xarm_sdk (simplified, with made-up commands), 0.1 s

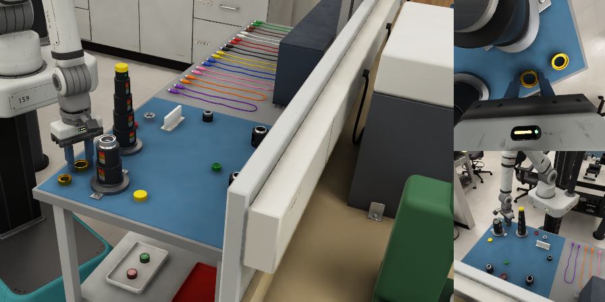R 434 -47 15, 1 -1 -100, -7 -100 1, 37. Base. Camera 1400 -607 732, -56 64 -52, 72 69 6
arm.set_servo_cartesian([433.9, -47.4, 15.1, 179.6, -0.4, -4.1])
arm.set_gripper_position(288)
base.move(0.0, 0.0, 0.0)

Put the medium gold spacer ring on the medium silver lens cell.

arm.set_servo_cartesian([434.1, -47.4, 23.9, 179.5, -0.4, -4.1])
arm.set_gripper_position(200)
base.move(0.3, 0.0, 0.0)
